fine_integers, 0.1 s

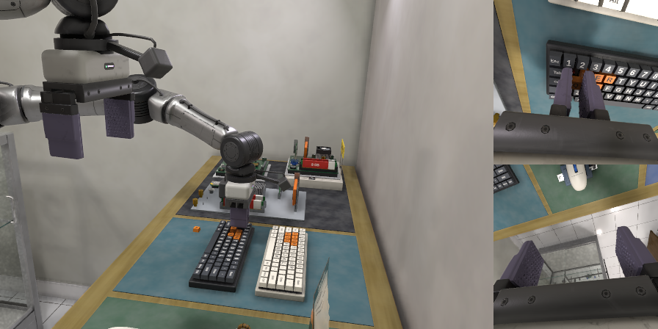R 614 -97 333, 0 0 -100, 0 -100 0, 94. L 684 306 50, 0 0 -100, 11 -99 0, 13. Base. Camera 923 -501 452, -26 92 -30, 96 28 3
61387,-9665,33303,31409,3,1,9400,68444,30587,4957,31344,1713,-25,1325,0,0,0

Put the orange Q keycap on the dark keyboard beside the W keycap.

61369,-9635,33340,31413,8,6,9400,68612,30977,4857,31336,1850,-24,838,-1,-4,0
